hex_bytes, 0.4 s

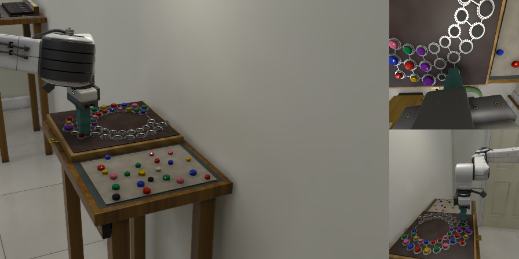R -287 549 1245, 0 100 0, 58 1 -82, 0. Base. Camera 600, 1 40 92, 100 -4 0

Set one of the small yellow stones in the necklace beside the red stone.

9D6A297677F681E7FFC6C800800800
